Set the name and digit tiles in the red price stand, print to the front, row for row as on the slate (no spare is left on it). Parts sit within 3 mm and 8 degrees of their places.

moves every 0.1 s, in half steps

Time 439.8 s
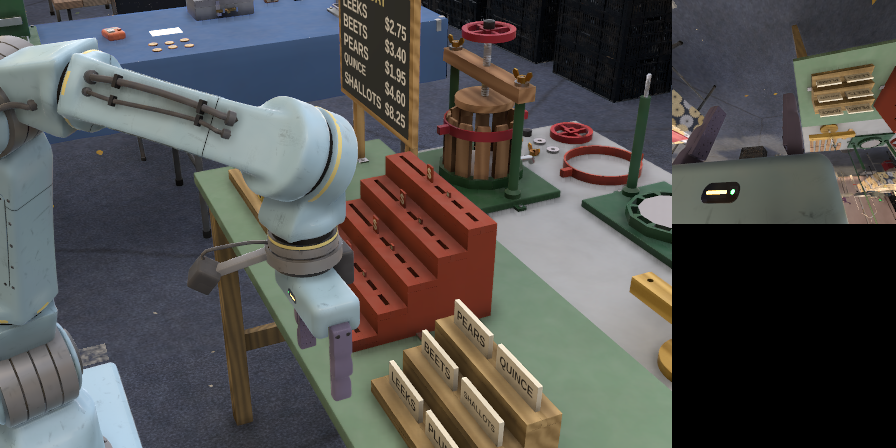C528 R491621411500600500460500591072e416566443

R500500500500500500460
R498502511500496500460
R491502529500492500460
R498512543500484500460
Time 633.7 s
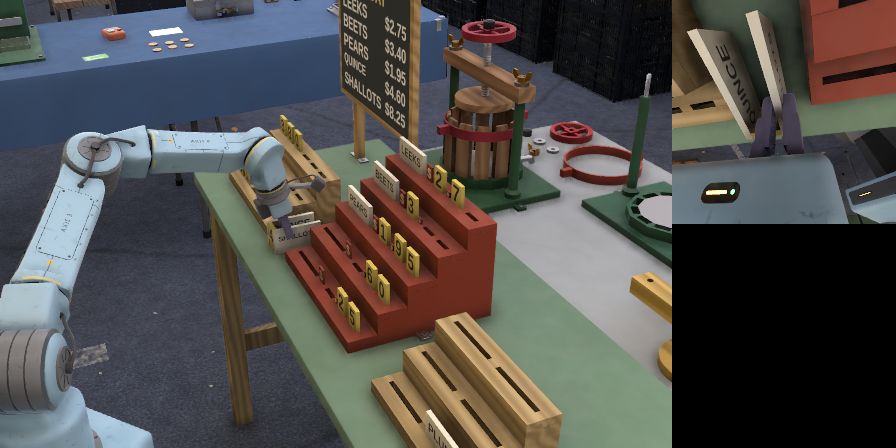C528 R469712627524597509537499407013e388648581

hold
hold
R501500497
R502500493e499504503
hold
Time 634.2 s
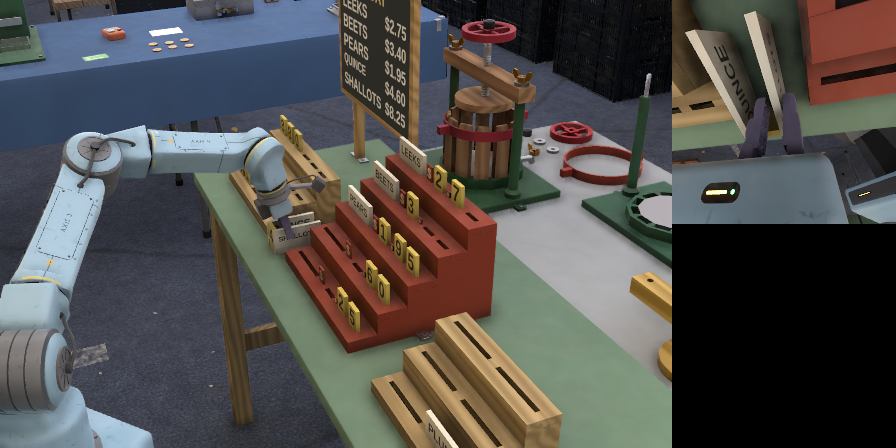C528 R469712627524597509537500407016e388648581

R501500497
hold
hold
hold
R500476500
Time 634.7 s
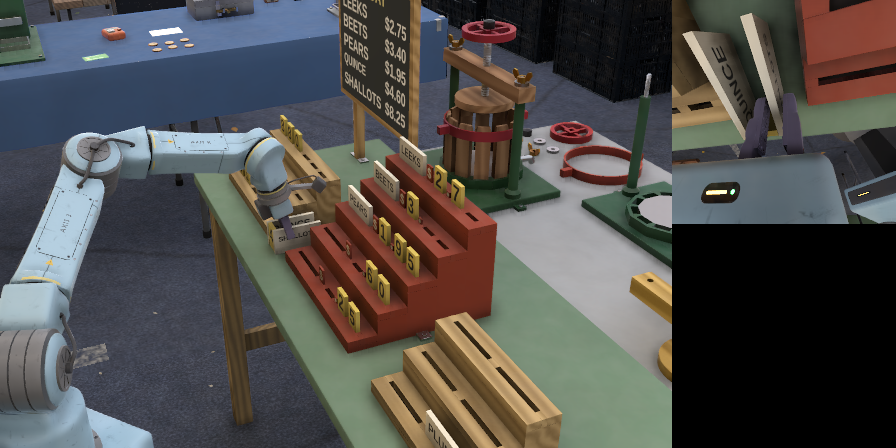C528 R470712626524597509537499407016e388648581

R500452500
R499444498501500497500
R500452500503500490500
R498472501508500480500
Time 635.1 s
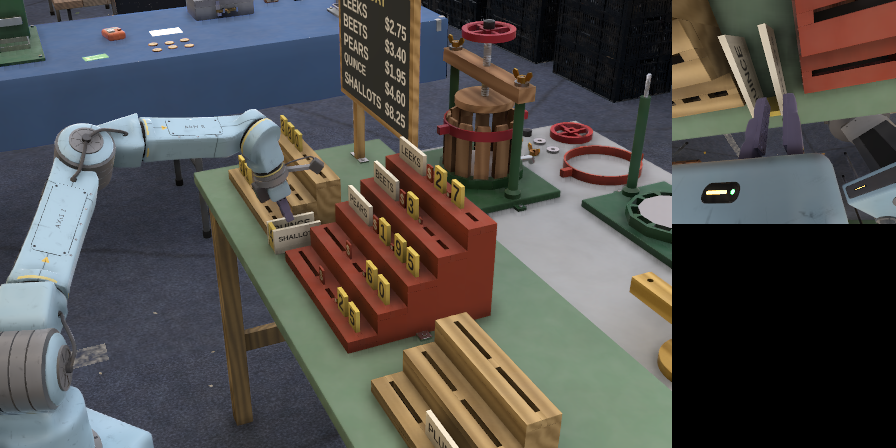C528 R470701626527596510537499407016e387643579

R496488501511500471500
R496498499513500464500
R497498499515500463500
R497498499513500464500
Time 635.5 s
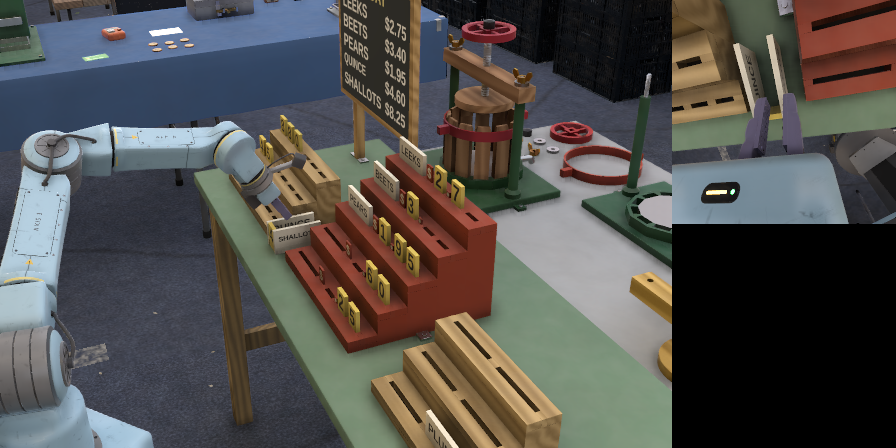C528 R469700626551583520537500407016e372646580

R497498499513500464540e434540506
R496498499513500464540
R496498499514500466540
R497498499514500466534
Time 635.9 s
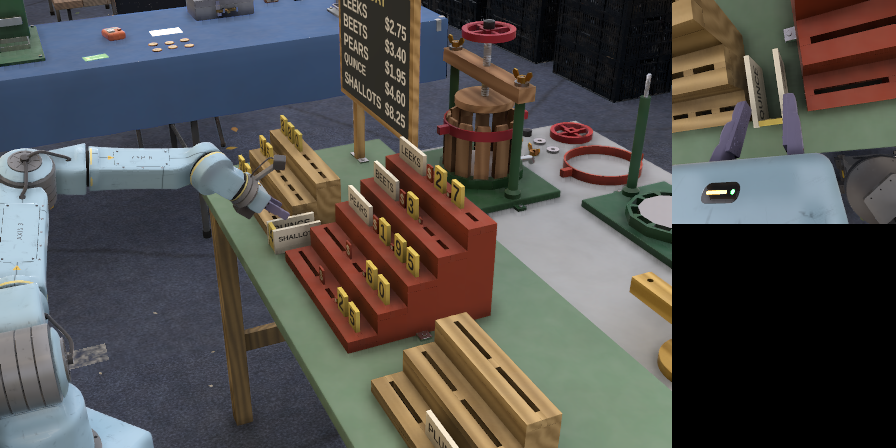C528 R468699626571564528537500407046e359655581

R497498499513500464500
R496500499513500464500e456564502
R496502499514500466500
R497502499514500466500
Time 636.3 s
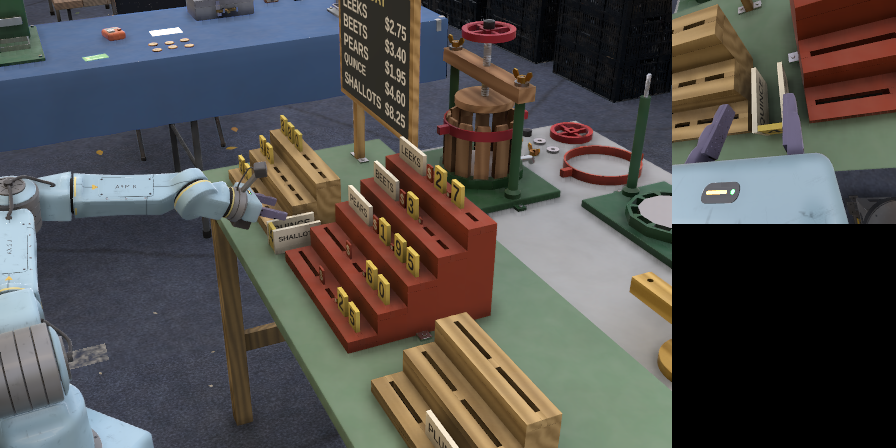C528 R468699626585540534537499407060e349667581

R497502499514500466500
R498510501510500469500
R499514503509500476500
R501516502506500485500
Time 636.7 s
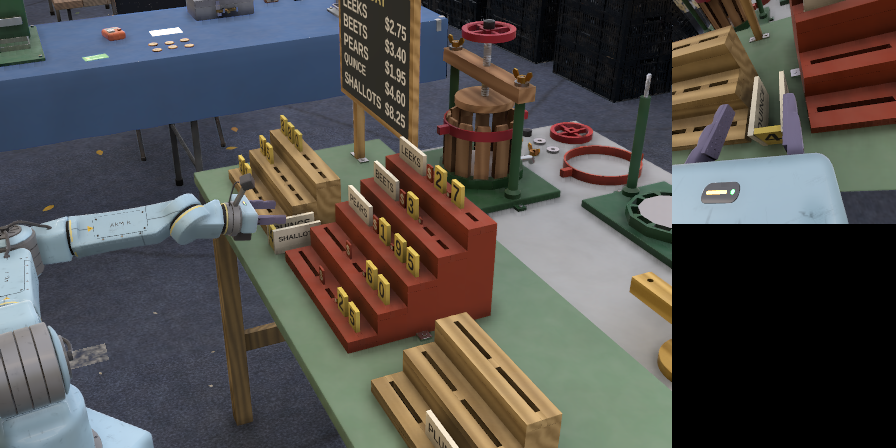C528 R467700625591521536537499407060e344692580

R500514500
R500508500
hold
hold
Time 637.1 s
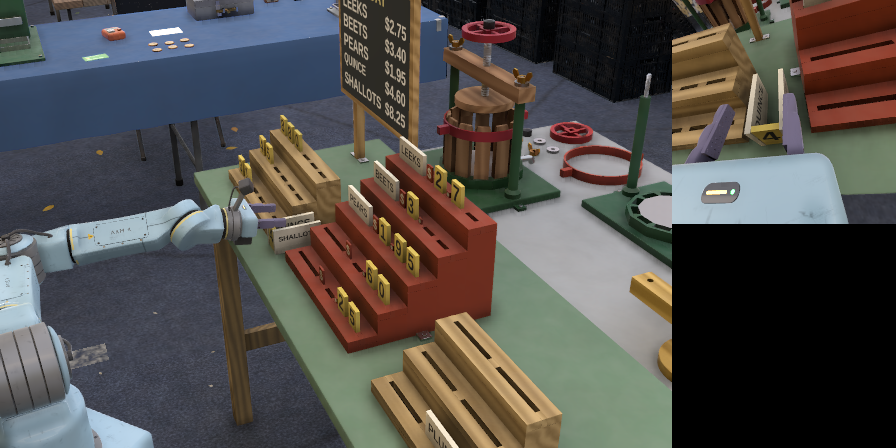C528 R467702625591518536537499407060e344696580

R503512501
R504522501502500499500
R504526501
R501526502
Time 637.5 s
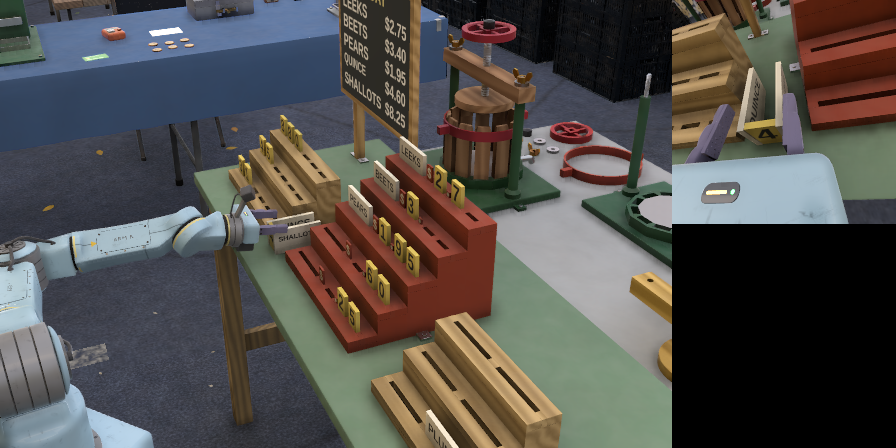C528 R468706626591518536537499407060e345700580

R501528502
R499528503
R497520503
R496512506
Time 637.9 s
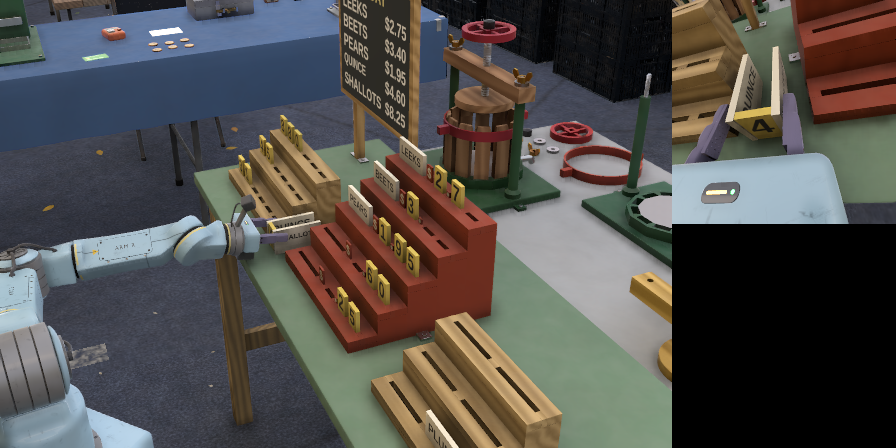C528 R468711626591518536537500407060e345703579

hold
R501502502
hold
R500500500500498500460
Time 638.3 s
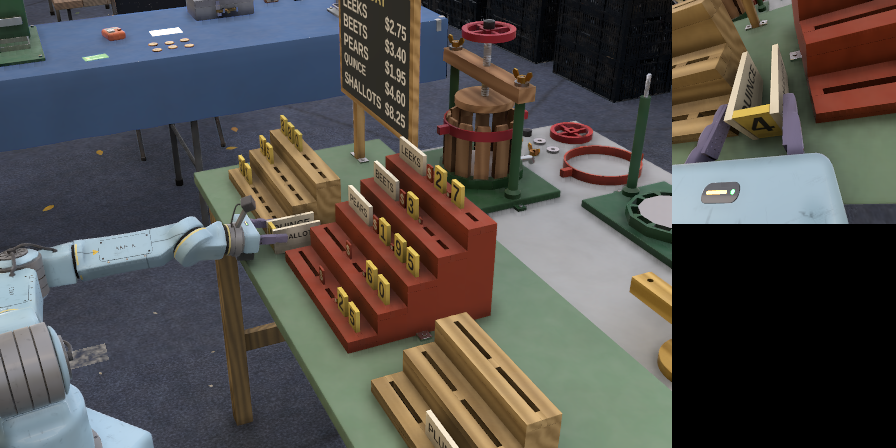C528 R468712627591518536537500407060e345703579

R500500500500498500460
R500500500500500500460
R500500500500500500460
R500500500500500500460
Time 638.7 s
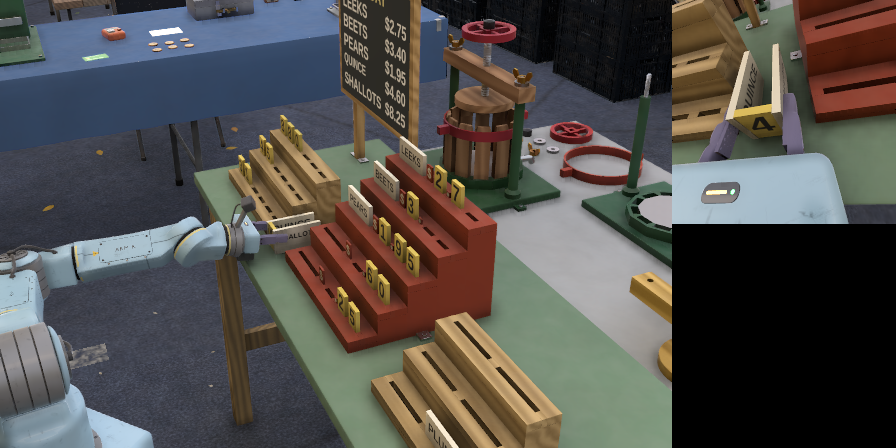C528 R468712627591518537538500407048e345704579

R500500500500500500460
hold
hold
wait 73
R500476500
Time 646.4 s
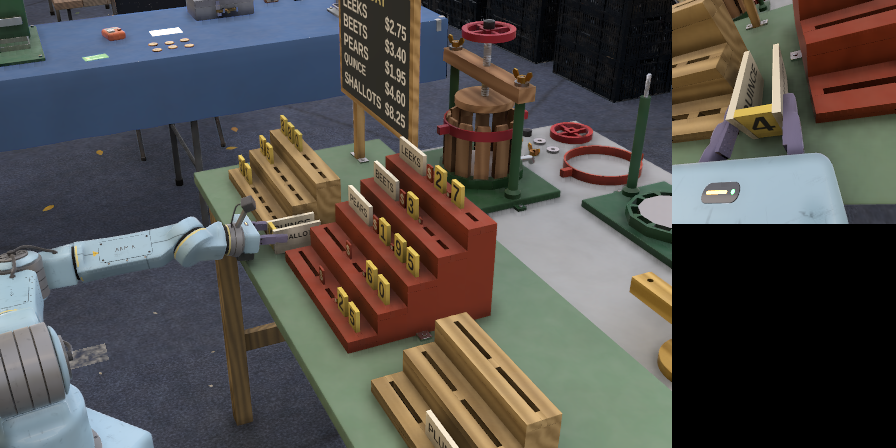C528 R468712627591518537538500407048e345704579

R500452500
R501436502
R498432507500498500500e500456506
R494418515500494500500e502454506
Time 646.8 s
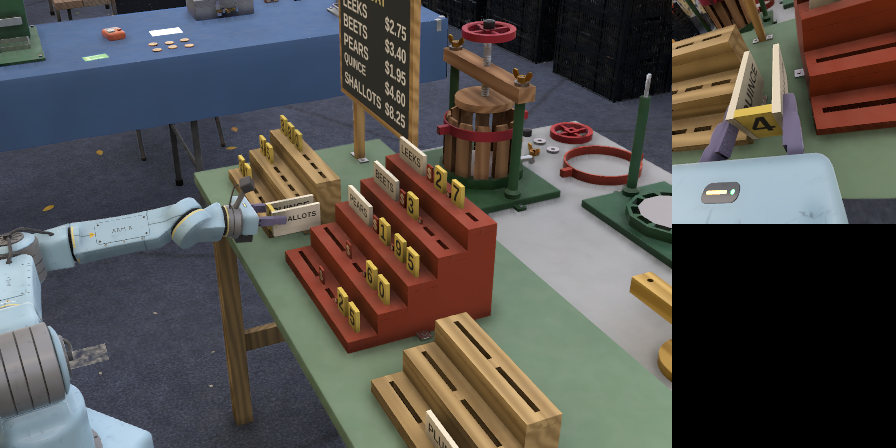C528 R467700627591518538538500408048e345695580

R489406525500488500500e499442504
R483404536500484500500e501438504
R476410546500482500500e500442500
R470418559502478499500e502446499
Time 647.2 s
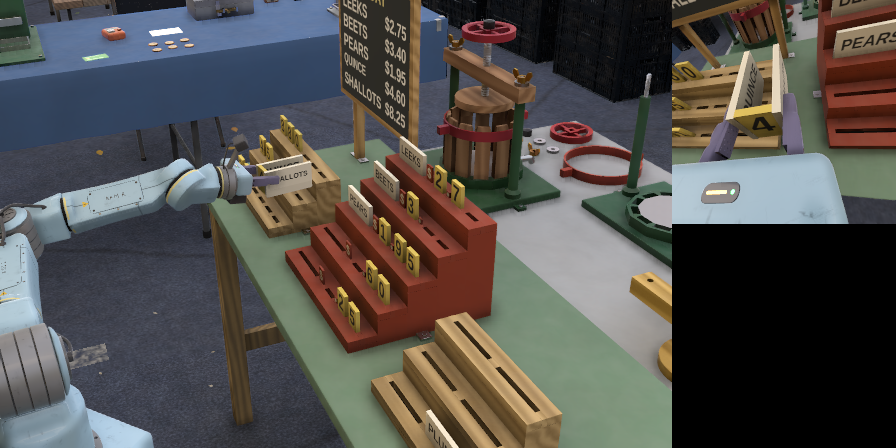C528 R464679635586518547548499412048e345681581

R463432570500474500500e504456499
R455448579500472500500
R450464587500470500500
R448480596500470500500
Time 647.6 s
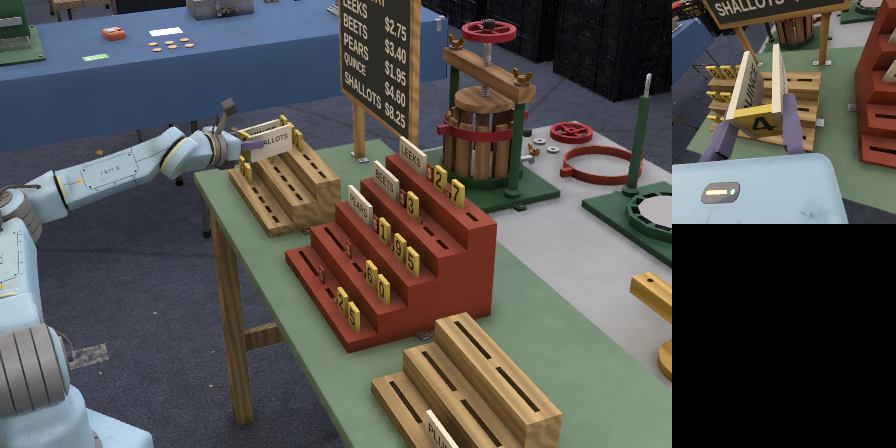C528 R454668652575519564565500424048e346673581

R453494598501470502500
R467512602501470502500
R486528600500472500500e555530519
R502544597500476500500e572542524
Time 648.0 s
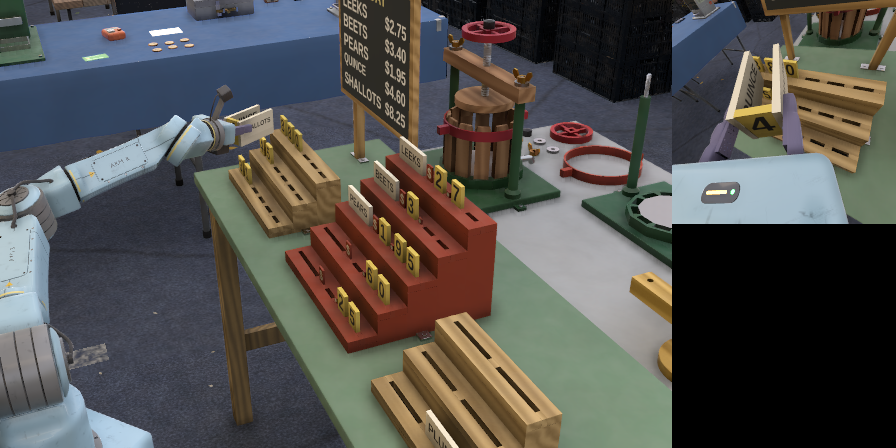C528 R447668671561519577578500438048e354674584

R515552586502482499500
R520554565502486499500
R519550544500490500500
R512536521
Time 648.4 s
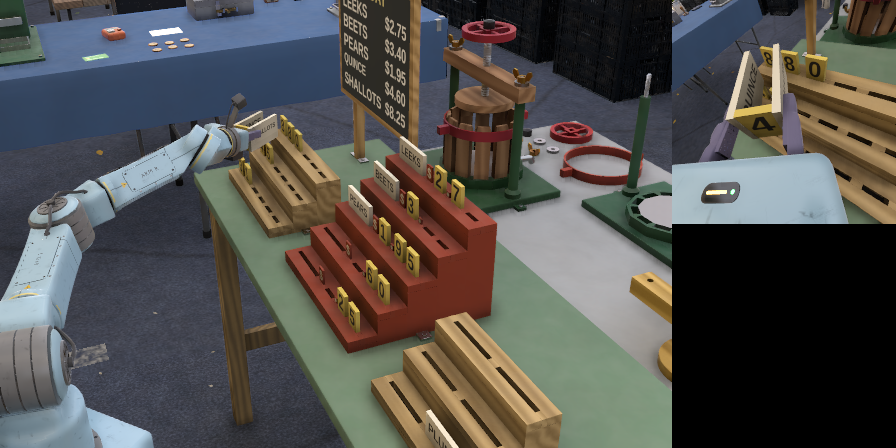C528 R450680689551519584586500448048e369682587

R504522507
hold
hold
hold
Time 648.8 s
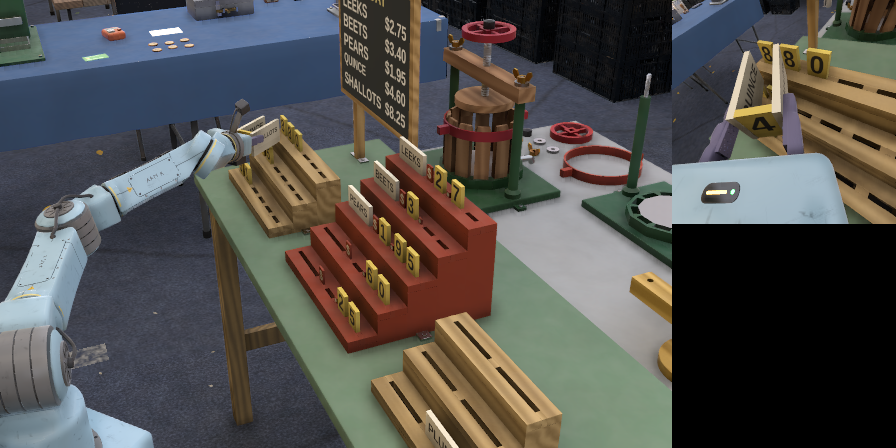C528 R451683690550519584586500449048e370684587

hold
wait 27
R499504498
R497508497502500499500
R497510499
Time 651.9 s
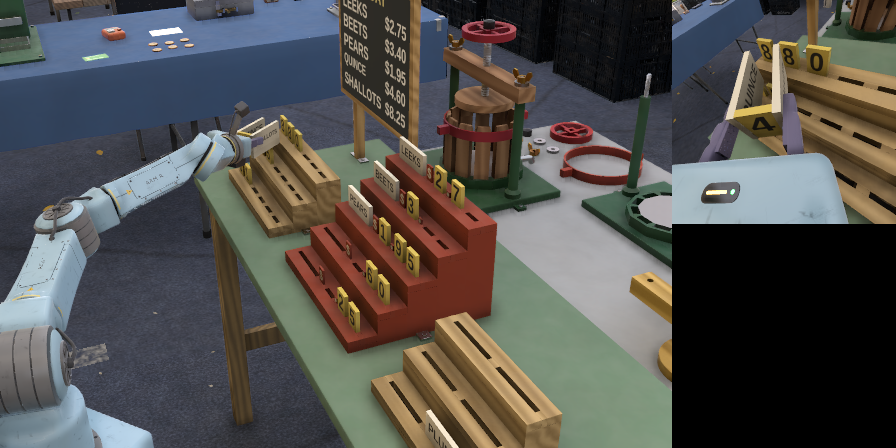C528 R450684689550518584586500449048e369685587

R500510500
R500510500
R500510500500502500500
R500510500
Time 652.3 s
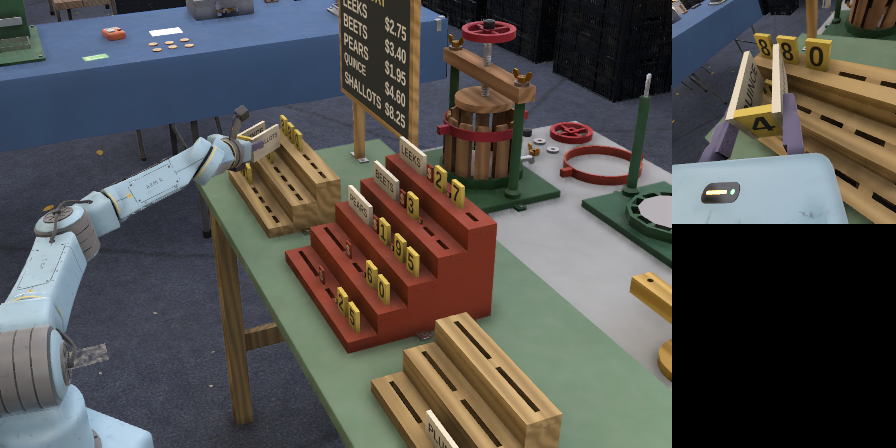C528 R450686689551518584585500448048e369686587

R498512501
R498512501
R500512500
R500512500
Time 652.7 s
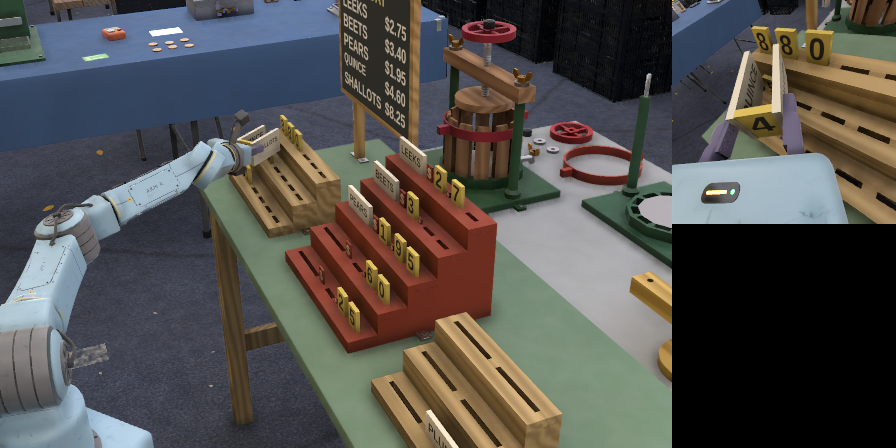C528 R450689689551518584585500448048e369688587

R500510500
R500506500
hold
hold
hold
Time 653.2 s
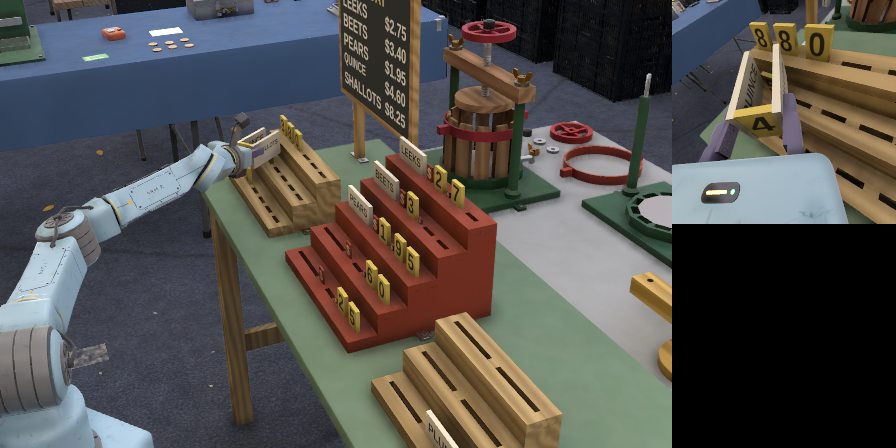C528 R450690689551518584585500448048e369689587

R496500499500506500500
R492500501500512500500
R491500503500516500500
R492500503500516500500
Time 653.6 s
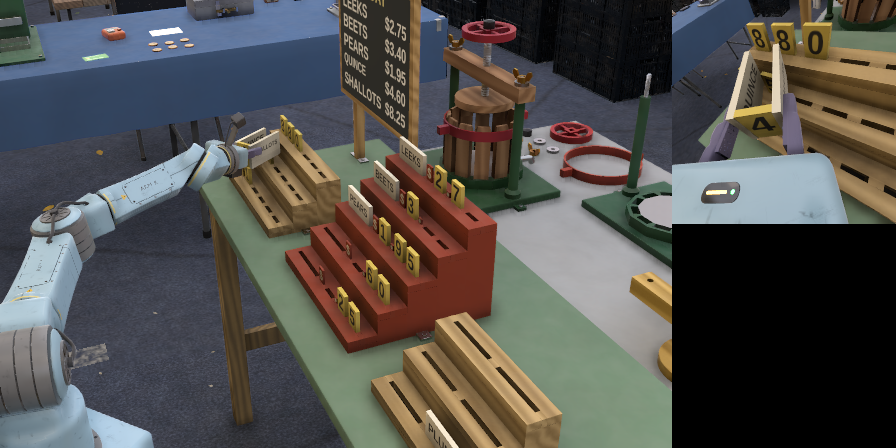C528 R449690689557518580581500442048e367686587

R496500499500516500500
R501504497500514500500e507416496
R496500501500510500500
R494502502500508500500e531412491
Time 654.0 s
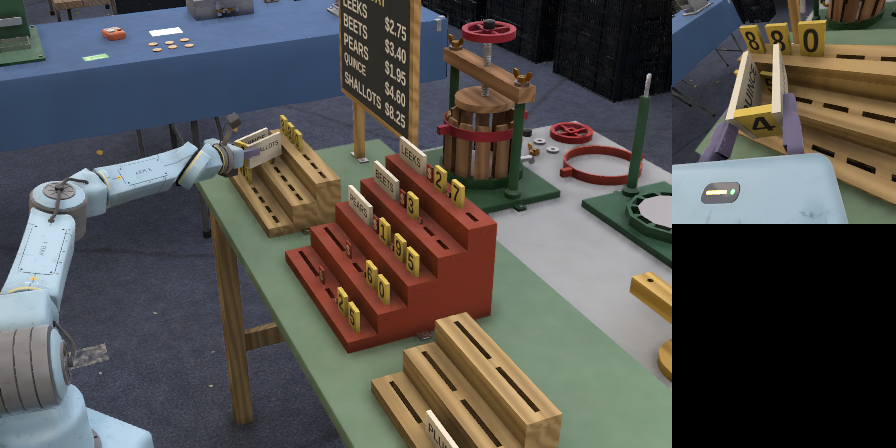C528 R448691690565518574575500434048e368671586

R494502502500508500500e538426489
R492496503500508500500e540438488
R488492502500510500500e530462494
R490496501500512500500
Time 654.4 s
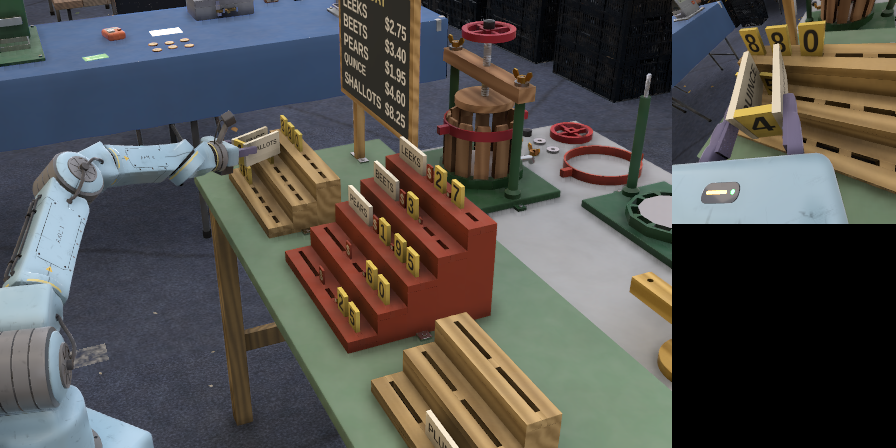C528 R446690690569518570571500430048e376658584

R494502502498510501500
hold
hold
hold
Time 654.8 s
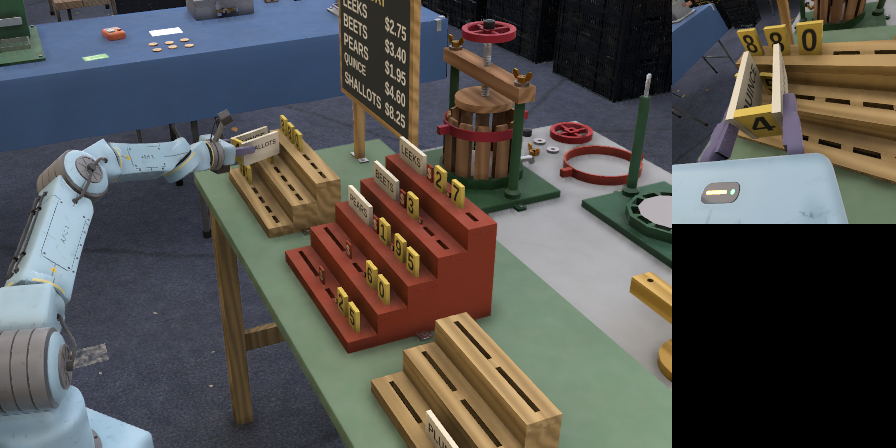C528 R445690691572518567568500427048e378658584

hold
R500502500500500500500
R500498500
R500492500
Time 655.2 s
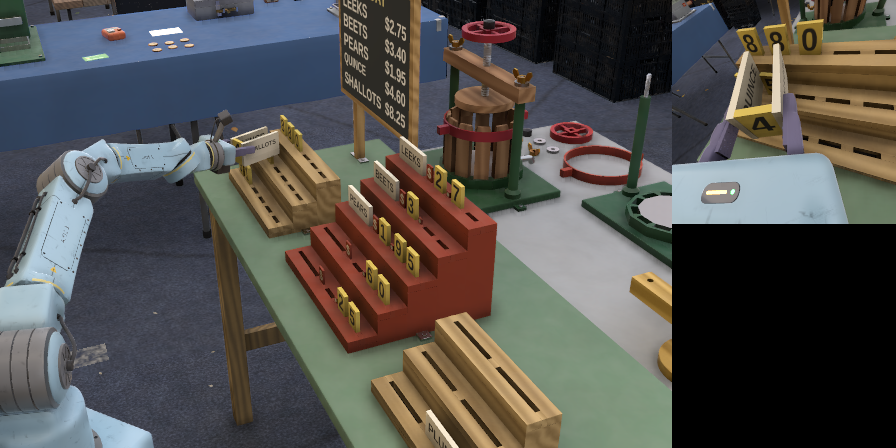C528 R445690691572518567568500427048e378658584

R500486500
R500482500
R500486500
R500492500
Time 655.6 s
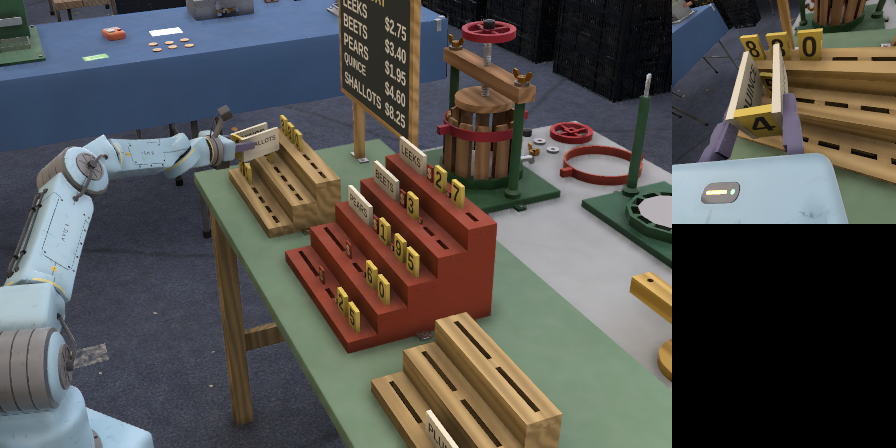C528 R445687691572519567568500427048e378656584

R500498500
hold
hold
hold
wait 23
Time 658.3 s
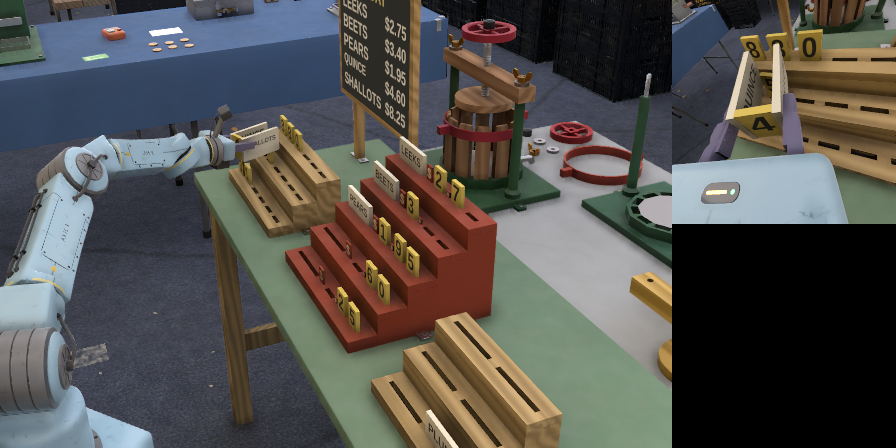C528 R445687691572518567568500427048e378656584

hold
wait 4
R500480500
R501462497
R509452482
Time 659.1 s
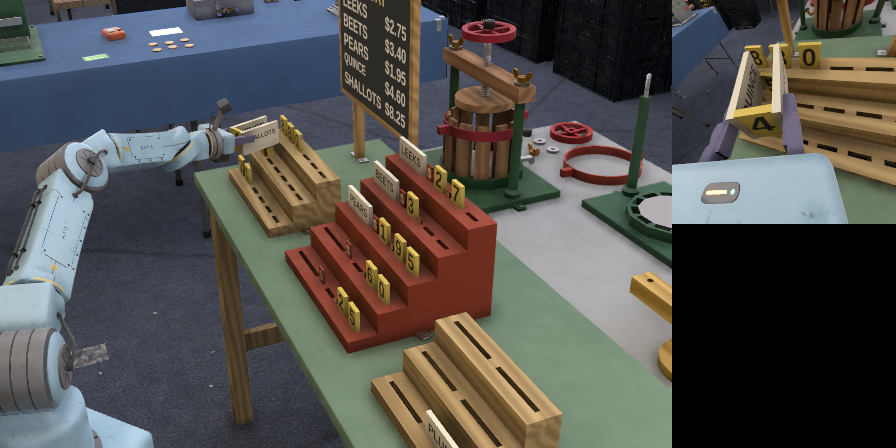C528 R446683691572518567568500427048e379653583

R514454468
R518466460
R524484458
R526492457e470486491
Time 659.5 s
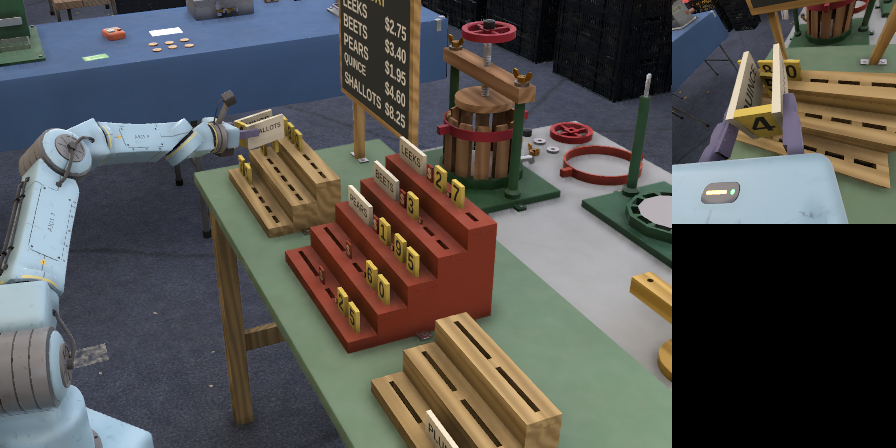C528 R450676681572518567568500427048e374645580

R525492455e480480490
R527490455500500500500e495468485
R531490455e514456480
R529490456e531444474
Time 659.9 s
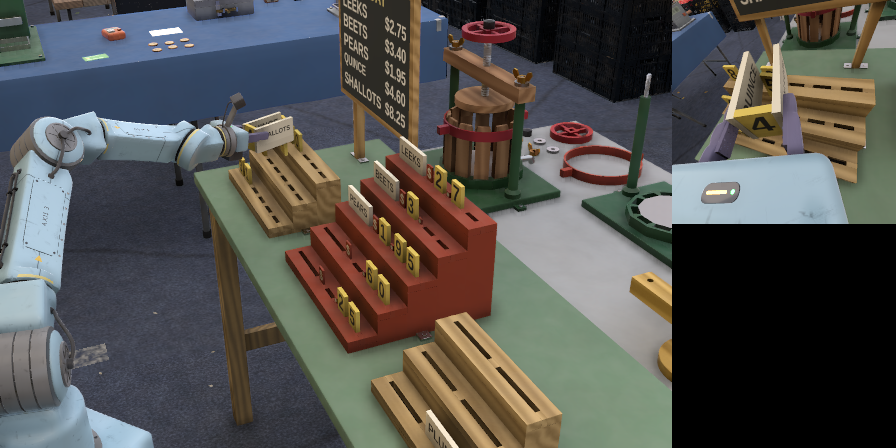C528 R456674672572518567568500427048e372639577

R528490459e543440471
R538484445e554432460
R551480426
R557476413500498500500
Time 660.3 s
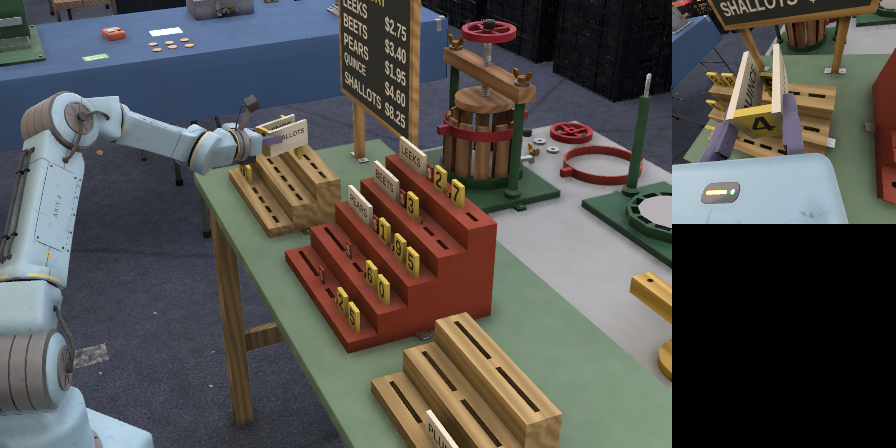C528 R464671660572518567568500427048e383624568

R555478413498498501500
R557478413
R557478415
R547482429e564454440
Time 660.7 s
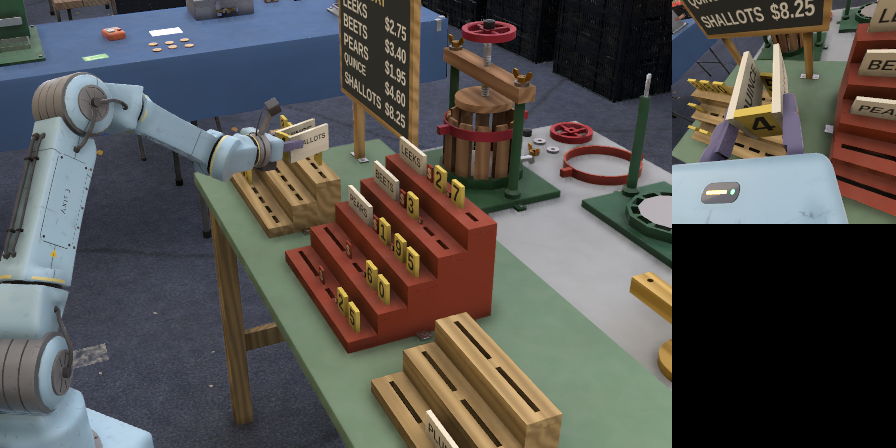C528 R476666641571519567569500427048e395611556

R536488450e570462440
R526490464e568472445
R521492468e569478442
R524490464e570482440
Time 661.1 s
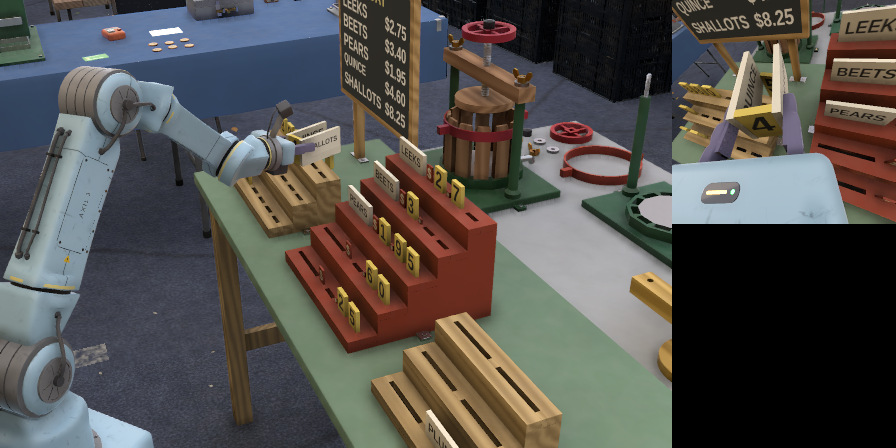C528 R483663631571519567569500427048e410604543

R524492464e572488439
R521492468e570494438
R521492469e570500438
R521492469e571504435
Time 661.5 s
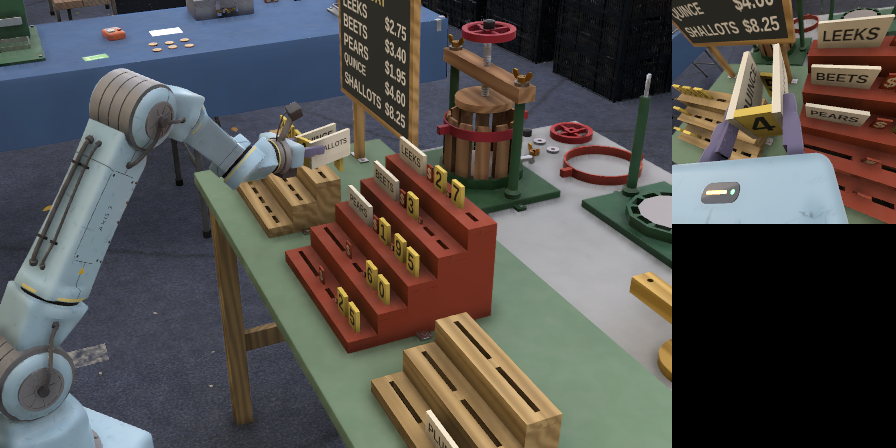C528 R488661624571519567569500427048e425603530

R521492468498498501500e569508436
R522492467e568514434
R524490464500500500500e571520431
R527490461e570526427
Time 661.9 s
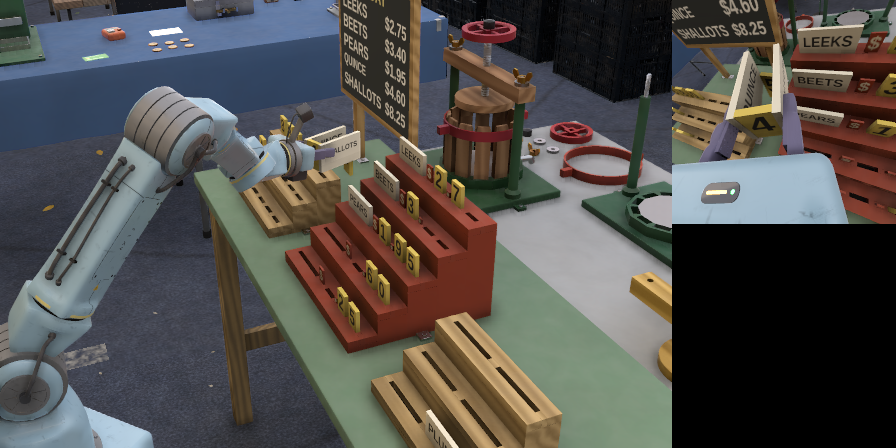C528 R493659616571520567569499428048e440605515

R526488459e562526428
R529488454e554526429
R541484440e547524416
R550480424e534518408
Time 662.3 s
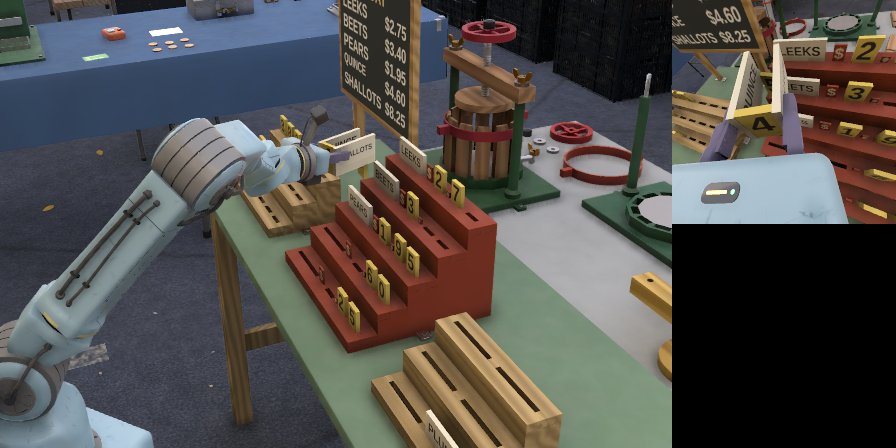C528 R501656604571520568569500428048e452611499

R556478415e517510408
R556478415e504504414
R557478413498500501500e497502418
R557478413e501510417
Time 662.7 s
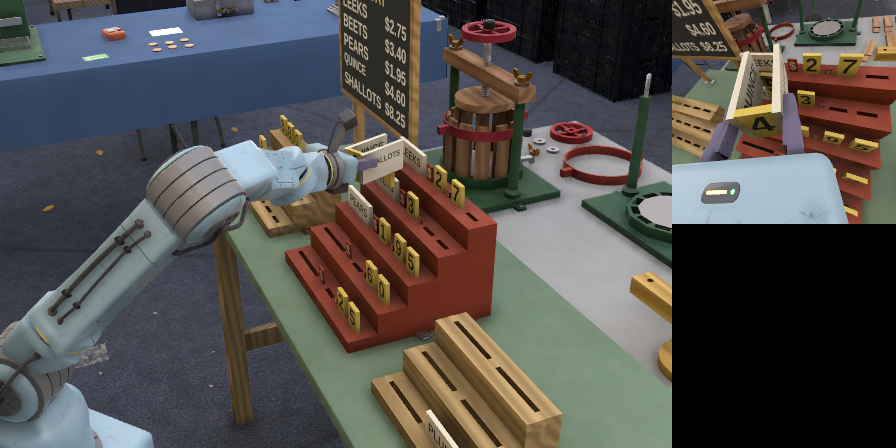C528 R513651585571520568569499428048e454612479

R559478414e514528411
R564482417e522544410
R570486421500498500500e518544424
R576492425e516540442
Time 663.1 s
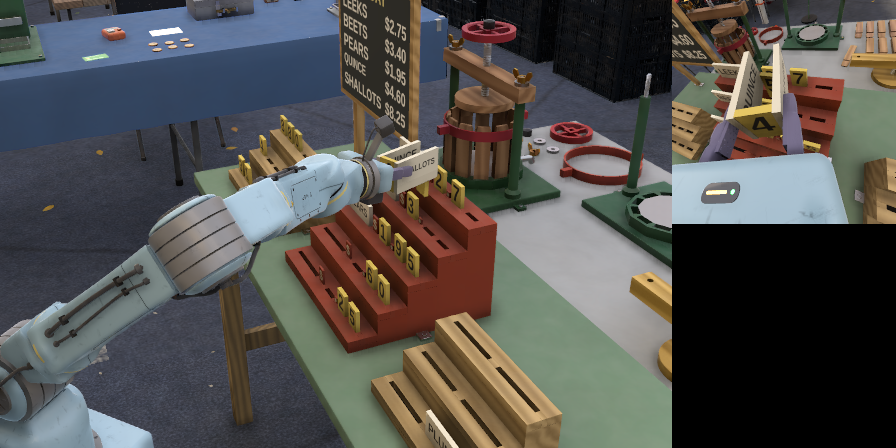C528 R528647567570520568570499428048e457619461

R584498435e518538460
R587506445e519534481
R574518462e519532493
R552526478e524536496
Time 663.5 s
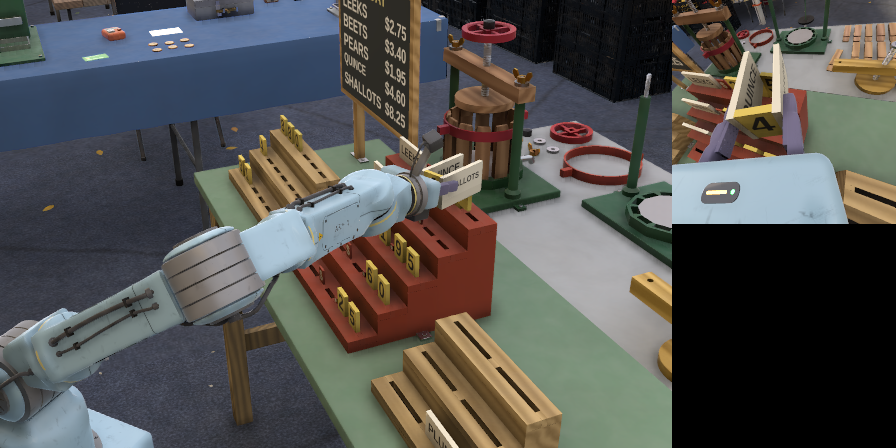C528 R545650557570520568570499429048e461627456

R528524490e521532493
R509516495e514524491
R500508500e506514494
hold
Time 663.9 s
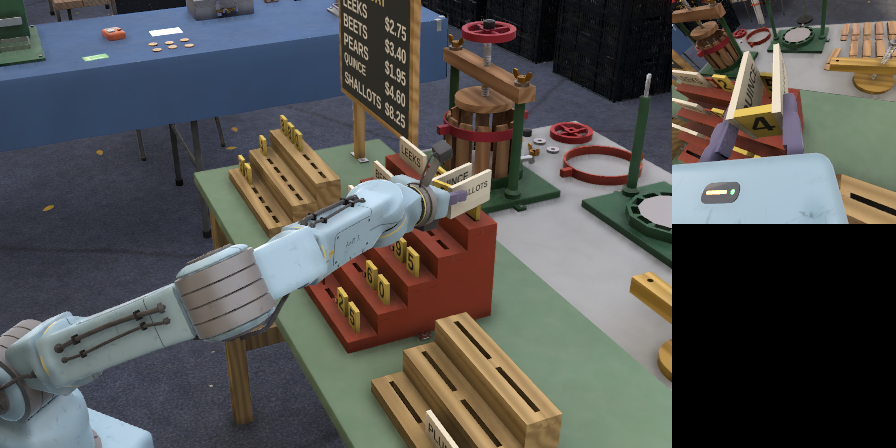C528 R547653556570520568570499428048e464632455

hold
hold
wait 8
R500500500502498499500
R501500497504494499500
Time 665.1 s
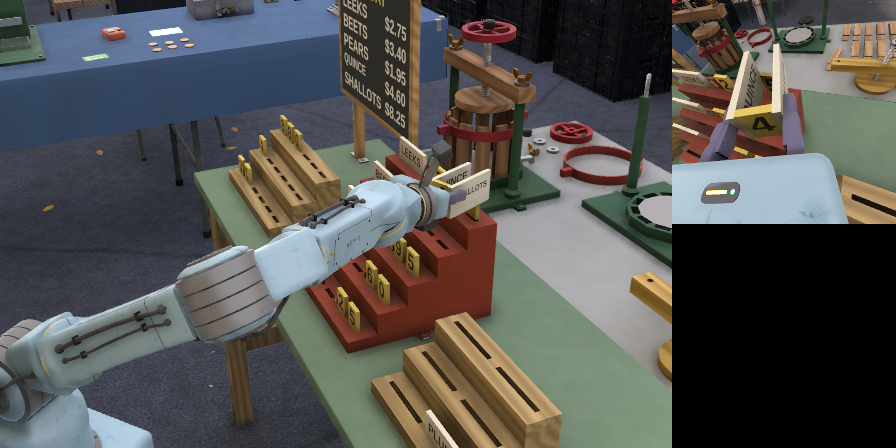C528 R547653556569520569571500429048e465633454

R501502497504494499500
R500506500
R499510503
R500512500
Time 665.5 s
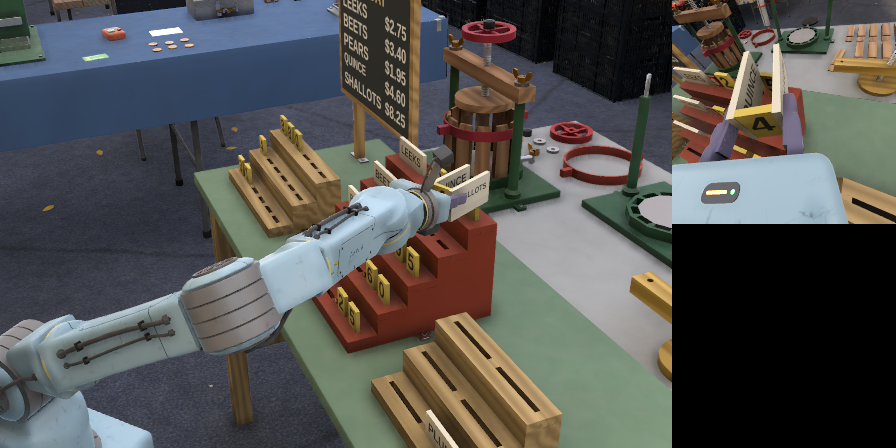C528 R547654556568518571572500431048e466636453

R500512500e508520493
R500512500e510524492
R500510500e508520493
hold
